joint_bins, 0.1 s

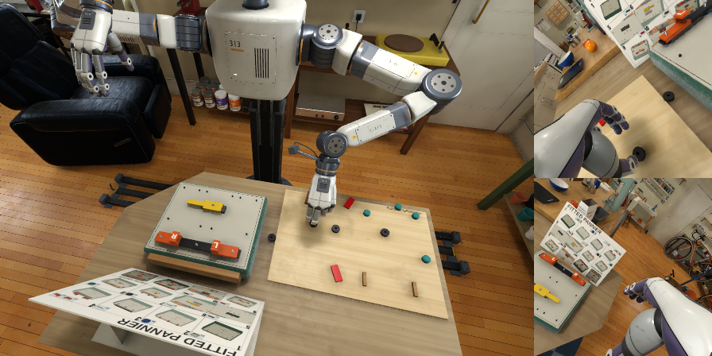R joints 114 69 -68 128 -87 101 -122, 407 -265 451, 0 0 -100, 100 0 0, 96, tips 15 -12 123, 21 106 124, 4 106 125, -13 107 122, -28 104 102. L joints 69 71 -94 129 33 -61 75, 462 266 95, 0 -1 -100, -100 0 0, 41, tips 15 -19 124, 23 -74 125, 7 -75 125, -10 -40 66, -21 -39 59. Torso joints 783. Base. Camera 889 216 772, -61 -13 -78, -21 98 -1

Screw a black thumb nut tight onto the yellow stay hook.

128 128 128 128 128 128 128 255 128 128 128 128 128 128 128 128 128 128 128 128 128 128 128 126 128 127 126 127 129 127 108 128 128 128 128 128 128 128 128 128 128 128 128 128 128 128 128 128 128 128
